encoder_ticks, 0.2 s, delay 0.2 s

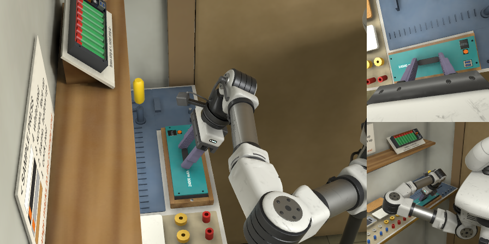R joints -27 105 77 133 101 92 -95, 596 -250 47, 49 -11 -87, -21 -98 0, 53. Torso joints 478. Camera 899 635 1021, -23 -69 -68, -95 32 0
1740,3242,2929,3564,3192,3090,965,53,478

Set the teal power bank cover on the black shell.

1740,3243,2929,3564,3192,3090,964,68,478
